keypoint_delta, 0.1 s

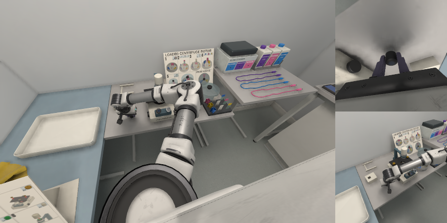R -248 630 489, -1 94 33, -100 0 -3, 30. Base. Head -17 50. Camera 1450, 0 77 64, 100 0 0

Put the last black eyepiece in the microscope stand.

R500500500470500499530500500 E501500
